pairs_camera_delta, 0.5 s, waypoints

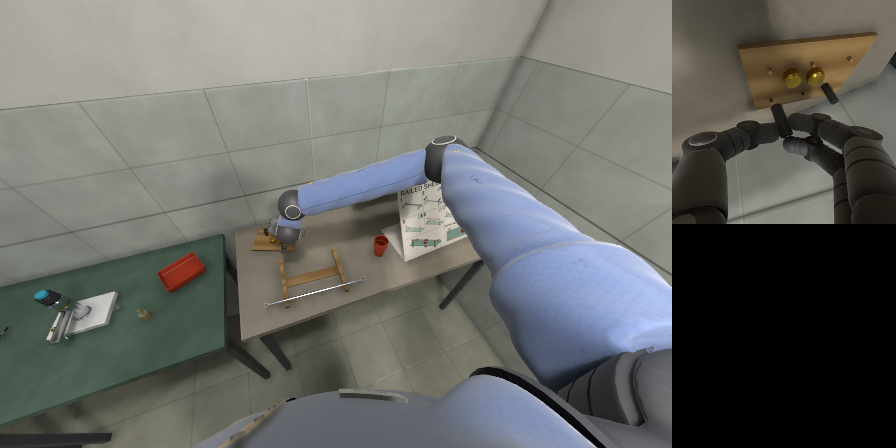R -210 18 946, -24 -2 97, -95 -22 -24, 5, tips 0 -16 158, 15 13 160, -15 9 159. Base. Camera 790, 0 -68 -74

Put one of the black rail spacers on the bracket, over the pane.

position x=+154 y=-114 z=-17 rotation rx=-8.4 ry=+20.9 rz=+0.4 grip=-5 thumb thumb_x=+0 thumb_y=+2 thumb_z=-1 index index_x=+0 index_y=-4 index_z=-2 middle middle_x=+0 middle_y=+1 middle_z=+0 | base forward=+0 left=+0 turn_left=+0.0
